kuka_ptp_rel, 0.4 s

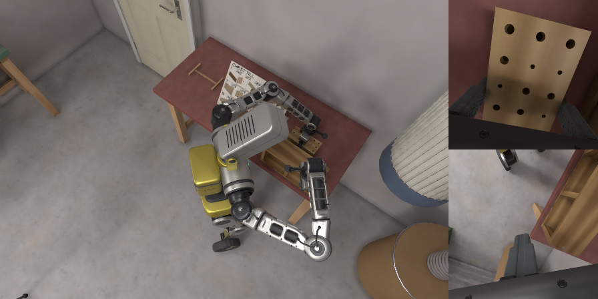R joints 109 45 -83 122 113 -100 93, 329 -143 351, 0 0 -100, 22 98 0, 0. L joints 81 29 -110 69 91 -65 -11, 525 190 49, 0 0 -100, -79 -61 0, 90. Torso joints 474. Base. Camera -68 -487 1580, 8 43 -90, 98 -21 -2

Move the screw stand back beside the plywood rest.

L: PTP_REL {A1 2.07, A2 1.19, A3 1.05, A4 1.98, A5 0.41, A6 -2.38, A7 0.36}
L: GRIP(79.8)
